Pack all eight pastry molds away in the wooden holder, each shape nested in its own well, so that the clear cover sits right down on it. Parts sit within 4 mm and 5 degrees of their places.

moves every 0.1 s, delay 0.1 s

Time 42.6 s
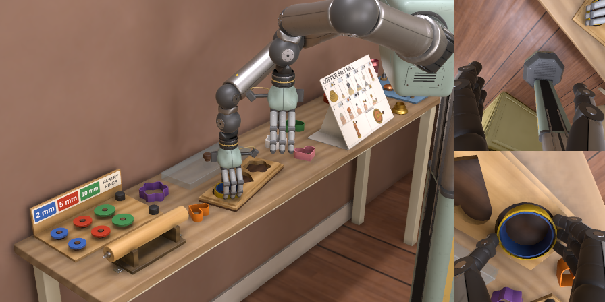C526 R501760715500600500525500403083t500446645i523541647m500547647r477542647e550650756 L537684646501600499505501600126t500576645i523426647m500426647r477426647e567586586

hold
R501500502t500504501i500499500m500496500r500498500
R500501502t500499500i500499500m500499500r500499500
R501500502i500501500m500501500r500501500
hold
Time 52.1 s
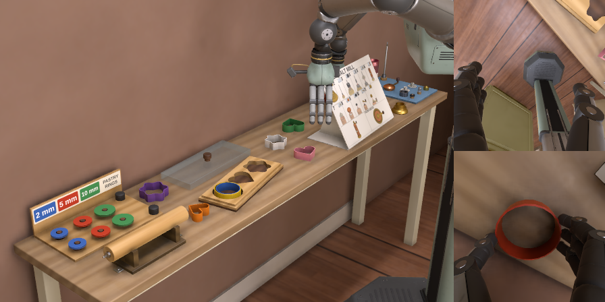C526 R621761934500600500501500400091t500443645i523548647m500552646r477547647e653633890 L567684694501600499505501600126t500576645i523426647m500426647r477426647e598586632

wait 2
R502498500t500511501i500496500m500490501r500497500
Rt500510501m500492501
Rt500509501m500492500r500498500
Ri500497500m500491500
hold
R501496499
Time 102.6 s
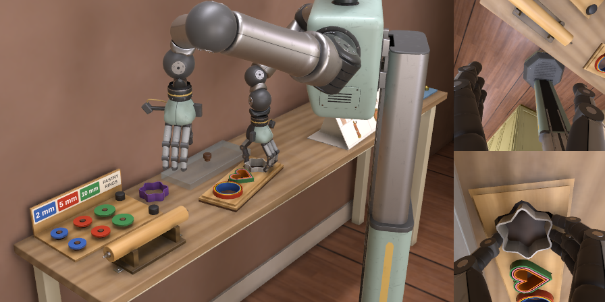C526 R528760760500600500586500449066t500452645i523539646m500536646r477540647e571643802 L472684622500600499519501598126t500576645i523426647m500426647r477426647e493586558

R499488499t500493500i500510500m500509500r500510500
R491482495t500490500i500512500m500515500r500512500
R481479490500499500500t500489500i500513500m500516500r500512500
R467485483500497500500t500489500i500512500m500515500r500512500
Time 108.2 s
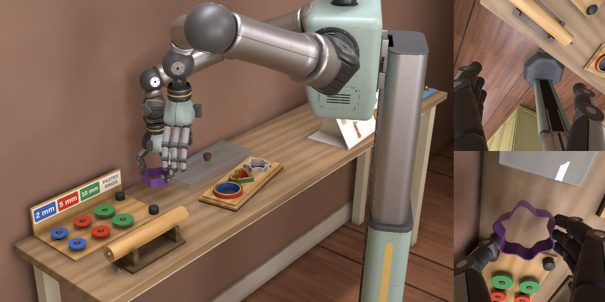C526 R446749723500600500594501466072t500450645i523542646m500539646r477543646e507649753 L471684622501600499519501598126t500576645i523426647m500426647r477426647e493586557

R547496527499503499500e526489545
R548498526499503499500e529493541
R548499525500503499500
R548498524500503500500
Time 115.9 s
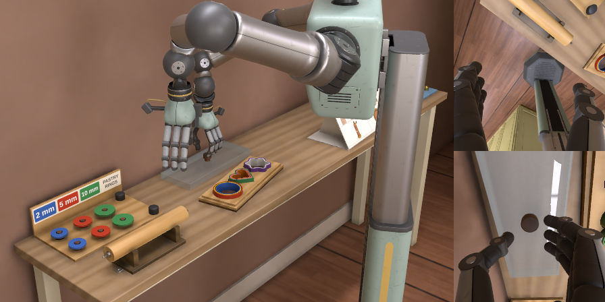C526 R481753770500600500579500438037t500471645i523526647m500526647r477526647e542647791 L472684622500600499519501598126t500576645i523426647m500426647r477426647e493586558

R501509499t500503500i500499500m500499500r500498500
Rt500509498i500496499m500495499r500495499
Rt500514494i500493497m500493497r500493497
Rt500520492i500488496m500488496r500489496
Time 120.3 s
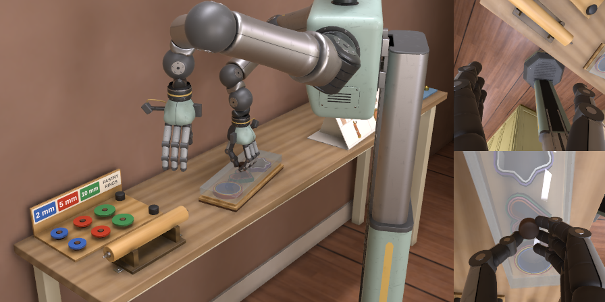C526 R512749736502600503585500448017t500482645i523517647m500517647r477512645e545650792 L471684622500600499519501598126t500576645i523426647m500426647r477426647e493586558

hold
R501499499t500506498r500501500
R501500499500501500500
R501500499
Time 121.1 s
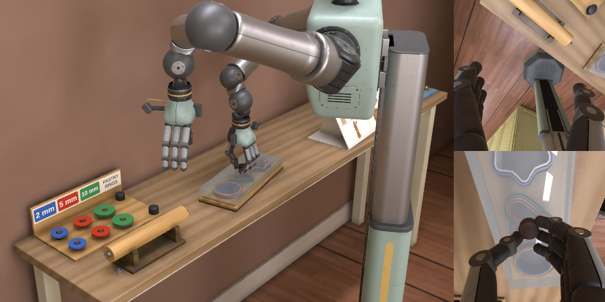C526 R512752736502600503585500447017t500482645i523517647m500517647r477512645e545651792 L472684622500600499519501598126t500576645i523426647m500426647r477426647e493586558

R500502499
hold
hold
hold
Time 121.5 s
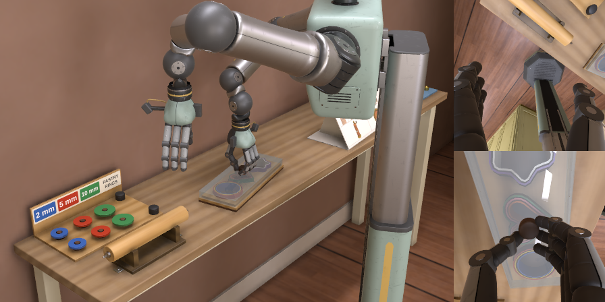C526 R512753736502600503585500447017t500482645i523517647m500517647r477512645e545651791 L471684622500600499519501598126t500576645i523426647m500426647r477426647e493586558

Rt500503499i500497499m500497499
Rt500499500i500499500m500499500
Ri500501500m500501500r500501500
Rm500501500
Rt500499500i500501500m500501500r500502500
Ri500502500m500502500r500502500
Rt500495500i500505500m500505500r500506501
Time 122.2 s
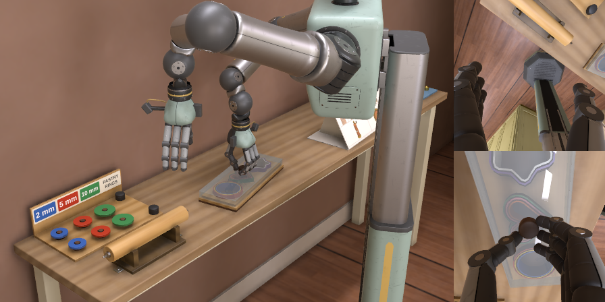C526 R512752735502600503585500447021t500480645i523518647m500519647r477513645e545651791 L472684622500600499519501598126t500576645i523426647m500426647r477426647e493586558

R501498500t500492500i500508500m500508500r500511501
R502494500t500489500i500510500m500510500r500514501
R502488500t500488500i500511500m500511500r500515501
R503477498t500488500i500512500m500512500r500514501e492482503
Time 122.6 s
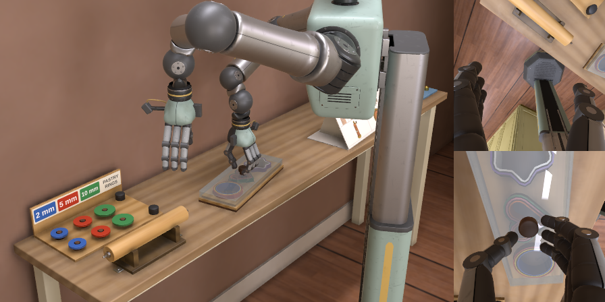C526 R512751735502600503585500447037t500472645i523527647m500527647r477525646e545651792 L471684622500600499519501598126t500576645i523426647m500426647r477426647e493586558

R506469496t500487499i500512499m500512499r500513500e487473503
R515471487t500487500i500512500m500512500r500512500e483472500
R526479479t500487500i500512500m500512500r500512500e479477494
R527485478t500490500i500509500r500509500e478483491
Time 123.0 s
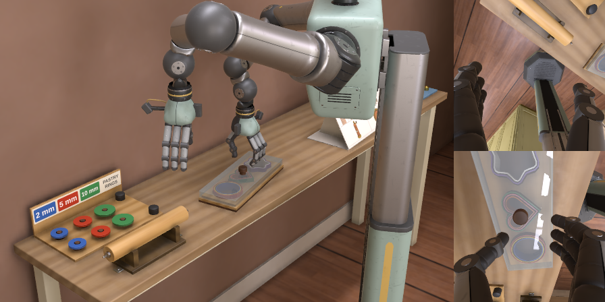C526 R517739731501600502585500447065t500458645i523541647m500541647r477540647e541641793 L471684623500600499519501598126t500576645i523426647m500426647r477426647e493586558

R522490482r500506500e481489490
R515494487e486493492
R510497492e489493494
R506499496e494497496
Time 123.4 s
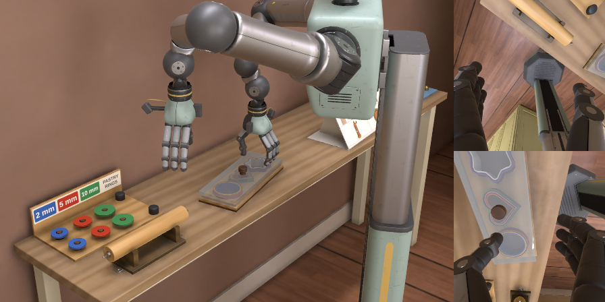C526 R525736724501600502585500447079t500451645i523548647m500547647r477548647e532635789 L471684622500600499519501598126t500576645i523426647m500426647r477426647e493586558

hold
R501499500
hold
hold
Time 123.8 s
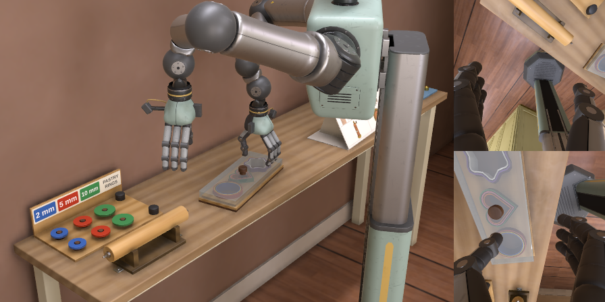C526 R525736724502600502585500447079t500451645i523548647m500547647r477548647e532635789 L471684622500600499519501598126t500576645i523426647m500426647r477426647e493586558

hold
hold
hold
hold
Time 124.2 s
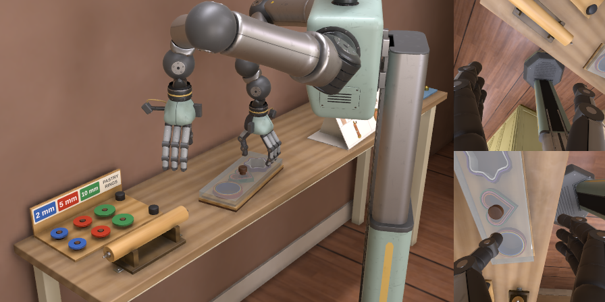C526 R525735724502600502585500447079t500451645i523548647m500547647r477548647e532635789 L471684622500600499519501598126t500576645i523426647m500426647r477426647e493586558

hold
hold
hold
hold
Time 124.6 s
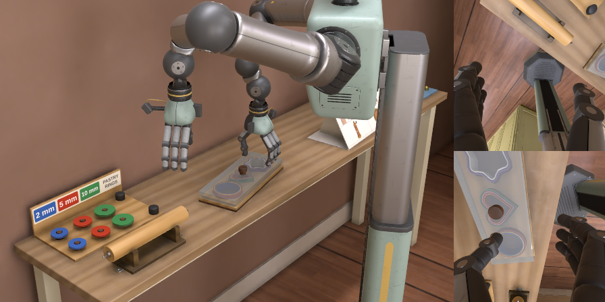C526 R525736724502600502585500447079t500451645i523548647m500547647r477548647e532635789 L471684622500600499519501598126t500576645i523426647m500426647r477426647e493586558

done
